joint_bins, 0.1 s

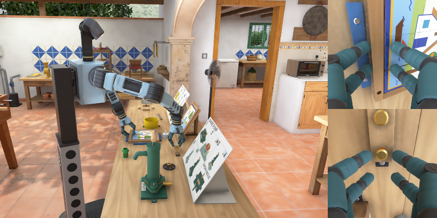R joints 76 40 -111 73 -92 59 61, 513 -261 40, -1 0 -100, -91 42 0, 26, tips 19 -21 131, 19 21 131, -19 21 131, -19 -21 131. L joints 51 35 -106 119 -161 70 77, 322 45 32, 35 -16 -92, 83 -40 38, 25, tips 18 18 131, 19 -23 131, -19 -22 131, -19 19 130. Torso joints 799. Base. Camera -265 -1492 706, 47 84 -29, 88 -48 1

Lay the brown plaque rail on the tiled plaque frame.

128 128 128 127 128 128 127 60 128 128 128 128 128 128 128 128 128 128 128 128 128 128 128 128 128 128 128 51 128 128 128 128 129 127 128 128 127 128 128 128 128 128 128 128
